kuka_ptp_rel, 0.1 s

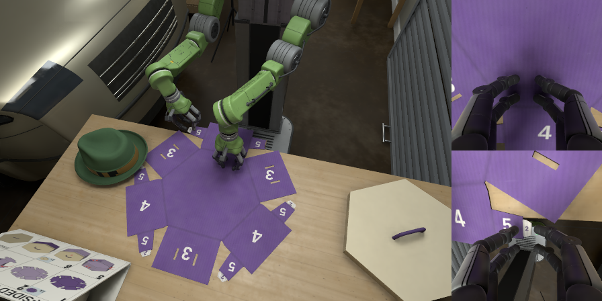R joints 12 -28 63 64 152 125 -143, 425 -199 14, 0 28 -96, 0 -96 -28, 24, tips 18 -20 147, 18 20 147, -18 20 147, -18 -20 147. L joints -23 15 29 53 141 113 -105, 565 6 19, 10 0 -99, -1 -100 0, 24, tips 18 20 147, 18 -20 147, -18 -19 146, -18 19 146. Torso joints 752. Base. Camera 1042 181 868, -52 -20 -83, -27 96 -6

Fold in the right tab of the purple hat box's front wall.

R: PTP_REL {A1 1.28, A2 0.86, A3 -0.87, A4 -0.87, A5 2.56, A6 0.21, A7 -0.97}
R: GRIP(24.1)
L: GRIP(23.4)
